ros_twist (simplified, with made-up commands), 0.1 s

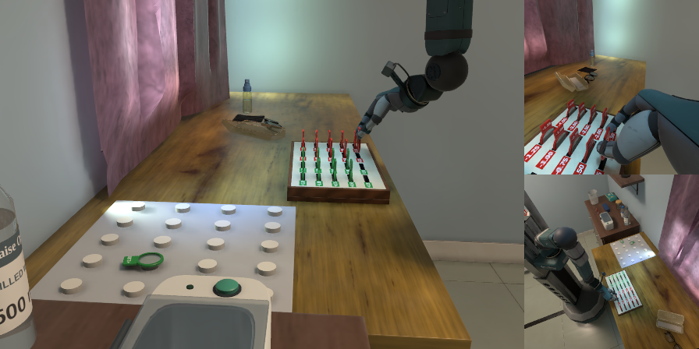R 517 -163 87, 55 26 -80, 48 -87 5, 7, tips 15 32 124, 15 64 125, 6 45 63. Base. Camera 85 833 354, 54 -77 -33, -82 -58 0

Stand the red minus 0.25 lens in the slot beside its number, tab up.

twist: {linear: {x: 0.004, y: 0.008, z: -0.022}, angular: {x: 0.05, y: 0.07, z: -0.02}}
gripper: {position: 0.000}
thumb: {thumb_x: 0.000, thumb_y: 0.000, thumb_z: 0.000}
index: {index_x: 0.000, index_y: 0.000, index_z: 0.000}
middle: {middle_x: 0.000, middle_y: 0.000, middle_z: 0.000}
cmd_vel: {linear: {x: 0.000, y: 0.000}, angular: {z: 0.00}}
